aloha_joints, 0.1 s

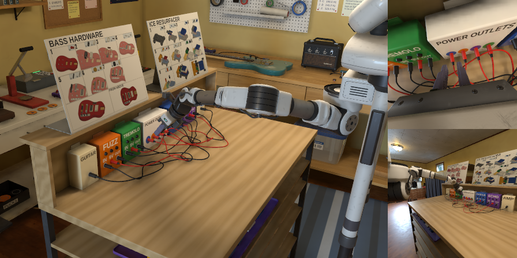R joints -62 109 106 94 96 41 -41, 897 153 948, 62 -1 -78, -1 -100 0, 22. Torso joints 621. Base. Camera 59 1397 1600, 44 -81 -39, -87 -49 3
[-1.075, 1.910, 1.843, 1.647, 1.679, 0.721, -0.721, 0.20, 0.621, 0.000, 0.000, 0.000]

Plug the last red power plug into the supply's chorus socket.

[-1.227, 1.903, 1.666, 1.810, 1.700, 0.854, -0.731, 0.57, 0.622, 0.000, 0.000, 0.000]
